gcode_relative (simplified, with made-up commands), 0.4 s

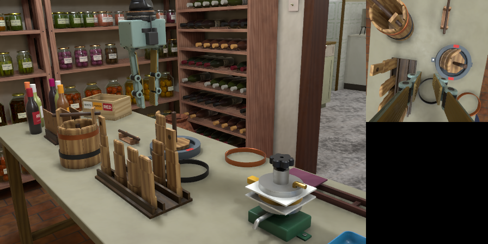R 920 341 1003, 0 -1 -100, -27 -96 1, 34. Base. Camera 173 1146 1243, 58 -77 -28, -80 -59 -4

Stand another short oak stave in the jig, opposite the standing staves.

G91 G1 X-25.2 Y103.6 Z0.9 A0.2 B0.0 C-0.9 S34.3
